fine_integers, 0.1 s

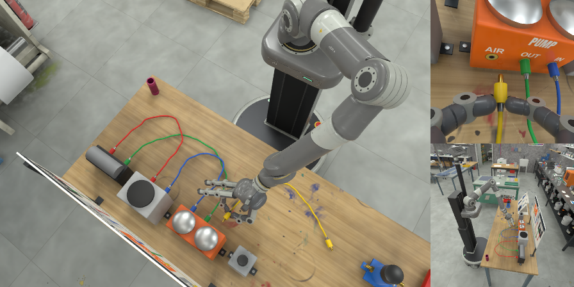R 646 73 66, 63 -31 -71, -14 -95 29, 10, tips 0 -20 158, 30 126 155, 0 14 160, -30 127 155. Base. Camera 827 229 1297, -29 -26 -92, -54 84 -7
64565,7327,6588,26384,-447,9875,988,0,-1954,15800,3034,12624,15550,0,1363,15992,-3034,12703,15462,0,0,0

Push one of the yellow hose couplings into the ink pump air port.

66646,7775,5268,26625,92,9955,0,0,-39,14536,3034,12584,15602,0,-1464,13990,-3034,12731,15383,17,0,-1
